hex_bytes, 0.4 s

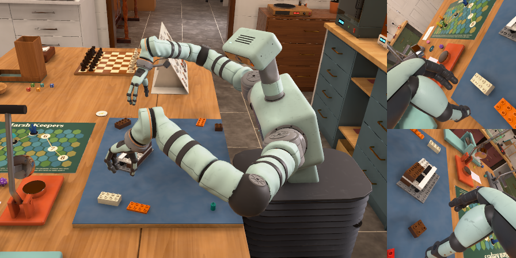R -190 607 1294, 0 100 0, -52 0 -85, 75, tips 13 -4 104, 19 83 106, 5 83 105. L -174 606 821, 0 100 0, 94 0 -34, 39, tips 13 -13 105, 21 -65 106, 5 -65 105. Base. Camera 775, 2 50 87, 100 -3 0

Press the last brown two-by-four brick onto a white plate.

739810879807809B7E6F380386F80480B76A8077FF7AC808800800800800800800830800800800800800800800800800800800800
